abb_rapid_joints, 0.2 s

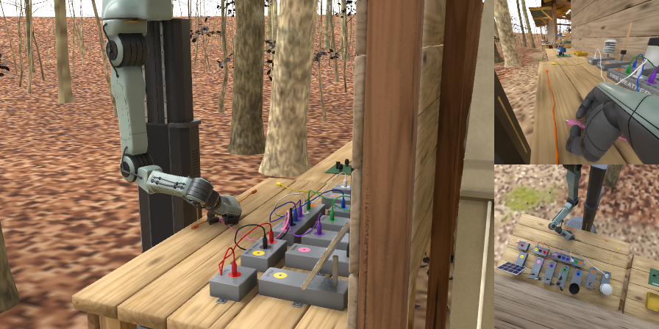R joints -73 -4 96 52 -104 -53, -10 299 2, -39 -42 -82, -81 58 8, 7, tips 23 38 129, 24 74 130, 8 53 90, -13 48 79. Torso joints 688. Base. Camera 1552 1203 625, -87 -44 -23, -45 89 -2
MoveAbsJ [-72.5,-3.6,95.7,51.9,-104.4,-53.0], vmax, fine, tool0;
g_MoveTo 6.9;
Set_thumb [22.6,37.6,128.9];
Set_index [23.7,74.5,130.4];
Set_middle [7.9,52.7,89.6];
Set_ring [-13.4,48.4,79.4];
Set_torso [688.1];
Set_base [0.0,0.0,0.0];

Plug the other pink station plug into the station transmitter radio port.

MoveAbsJ [-72.6,-3.6,95.8,51.8,-104.4,-52.9], vmax, fine, tool0;
g_MoveTo 3.1;
Set_thumb [22.5,38.3,128.8];
Set_index [24.7,69.5,130.5];
Set_middle [7.7,52.3,88.9];
Set_ring [-13.4,48.4,79.5];
Set_base [0.1,0.0,0.0];
